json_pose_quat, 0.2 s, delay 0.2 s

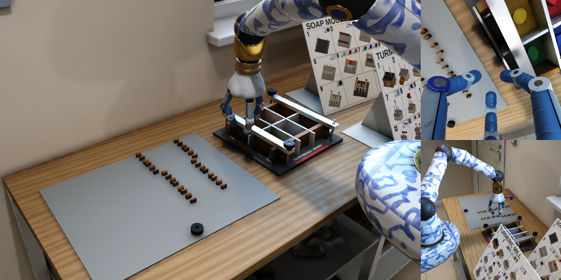R 528 98 113, 2 0 -100, -93 -37 -2, 34, tips 0 -25 146, 21 12 147, -22 13 147. Base. Camera -46 839 662, 57 -62 -54, -73 -69 1
{"arm": {"position": [0.528, 0.098, 0.113], "rotation": [0.005, -0.828, 0.561, -0.006], "gripper": 0.034, "thumb": [0.000, -0.025, 0.146], "index": [0.021, 0.012, 0.147], "middle": [-0.022, 0.013, 0.147]}, "base": [0.000, 0.000, 0.000]}

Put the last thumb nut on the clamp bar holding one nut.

{"arm": {"position": [0.492, 0.193, 0.113], "rotation": [0.006, -0.918, 0.396, -0.006]}}
